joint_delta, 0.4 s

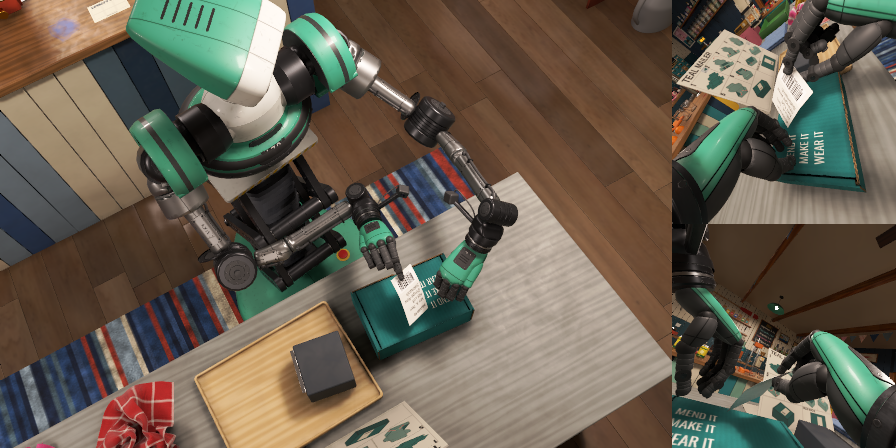R joints 48 6 -82 96 118 102 -90, 502 49 1038, 90 -22 -38, 33 -25 91, 0, tips 17 36 124, 16 57 126, 6 44 74, -10 41 65, -22 40 58. L joints 57 28 -32 73 81 -87 -53, 568 133 981, -1 -11 -99, -20 97 -10, 13, tips 15 -33 125, 21 -61 125, 4 -60 125, -12 -61 122, -27 -63 109. Torso joints 291. Base. Camera 926 -293 2395, -40 20 -89, 60 79 -9

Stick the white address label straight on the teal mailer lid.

Rt499500500i501497500m500500500r500499501l501500501 L500500500500500500500501t500500500i500500500m500500500r500500500l500500500 B500500500
